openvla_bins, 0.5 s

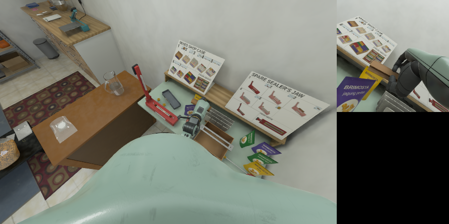R 244 -52 827, 38 -14 91, 39 -87 -30, 6, tips 23 38 128, 25 72 130, 8 54 75, -13 51 67. Camera 1644, 0 -51 -86

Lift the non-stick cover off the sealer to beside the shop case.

185 187 98 91 113 155 0 128 128 128 128 128 128 128 128 128 128 128 128
